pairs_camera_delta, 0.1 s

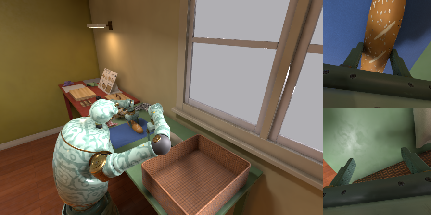R -31 197 1141, 2 86 51, 90 -23 36, 99. L -232 149 1490, 13 85 52, 78 -41 48, 57. Base. Camera 819, 0 -90 -43

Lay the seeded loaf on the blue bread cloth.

R: position x=+0 y=+0 z=+0 | L: position x=-3 y=+3 z=-3 rotation rx=-0.2 ry=+0.0 rz=+0.1 grip=-1 | base forward=+0 left=+0 turn_left=+0.0
